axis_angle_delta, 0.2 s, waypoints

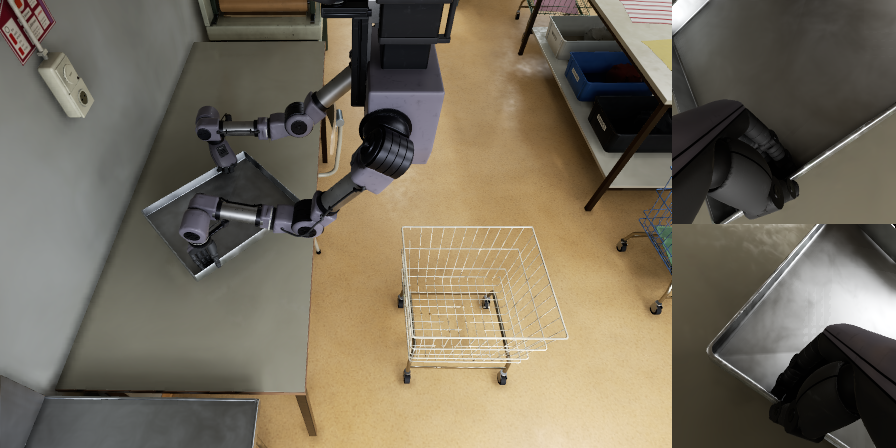R 595 -199 928, 31 -32 -90, -62 64 -45, 1, tips 15 41 123, 21 56 125, 5 58 125, -12 56 122, -29 53 110. L 546 245 929, -31 33 -89, -62 64 45, 1, tips 15 -40 124, 21 -55 125, 5 -57 125, -11 -55 122, -29 -53 110. Base. Camera 128 940 2083, 3 -60 -80, -100 -3 -2

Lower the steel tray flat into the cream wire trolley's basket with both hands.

right position: 0.2 0.0 0.2; rotation: -0.73 -0.65 -0.23 1.4; gripper: 0.0; thumb: 0.6 3.7 -2.2; index: -0.2 -2.1 -1.0; middle: 0.0 -1.2 -0.6; ring: 0.1 -0.8 -0.3; little: 0.0 0.0 0.0
left position: 0.1 0.0 0.2; rotation: 0.66 0.71 0.26 1.4; gripper: 0.0; thumb: 0.6 -3.9 -2.3; index: -0.2 2.0 -1.0; middle: 0.0 1.2 -0.6; ring: 0.1 0.8 -0.4; little: 0.0 0.0 0.0
base: 0.0 0.0 0.0
